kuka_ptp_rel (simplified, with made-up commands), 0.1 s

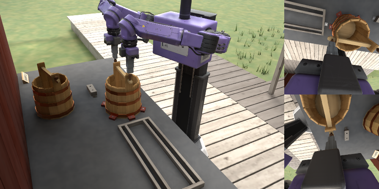R joints 121 41 76 104 -30 -111 28, 467 -139 1072, 0 0 -100, 93 -37 0, 0. L joints 108 19 89 75 -33 -122 78, 542 52 1079, 0 0 -100, -36 -93 0, 0. Torso joints 729. Base. Camera 1280 807 1595, -63 -58 -52, -68 73 1

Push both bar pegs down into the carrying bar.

R: PTP_REL {A1 -0.27, A2 0.08, A3 -0.08, A4 0.11, A5 -0.43, A6 0.30, A7 -0.16}
R: GRIP(0.5)
L: PTP_REL {A1 -0.29, A2 0.10, A3 -0.07, A4 0.24, A5 -0.45, A6 0.40, A7 -0.15}
